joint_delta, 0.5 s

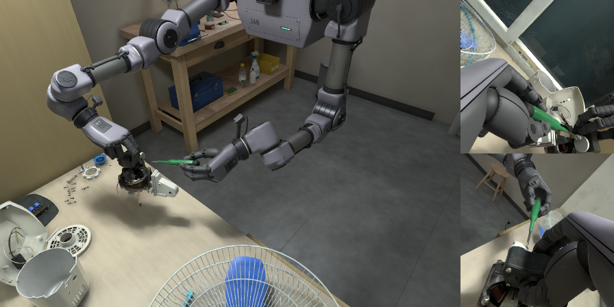R joints 72 -6 19 46 -100 -99, 629 -72 253, -5 19 -98, -32 93 20, 37, tips 16 15 124, 22 66 126, 5 69 125, -12 43 55, -28 40 51. L joints -3 1 102 -133 32 -134, 540 71 256, 49 -86 -17, -84 -51 17, 8, tips 15 -33 124, 21 -57 125, 5 -55 125, -12 -43 56, -28 -41 50. Torso joints 512. Base. Camera 889 581 797, -54 -53 -65, -67 74 -4

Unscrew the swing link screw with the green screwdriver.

R506501493501501499485t502533491i499486496m500484493r500499501l500500500 L501500498501500499492t503481493i499513495m500508496r500500500l500500500 B500500500
